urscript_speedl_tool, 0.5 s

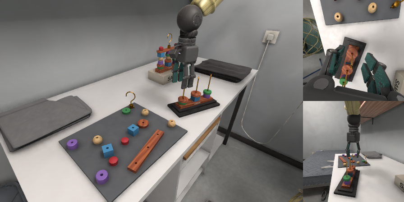R 132 278 623, 0 100 -1, -44 1 90, 56. Camera 1204, 1 52 86, 100 -1 0

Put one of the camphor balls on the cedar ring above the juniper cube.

speedl(in_tool([0.152, -0.081, 0.076, -0.01, -0.01, 0.01]), a=5)
rq_move(153)
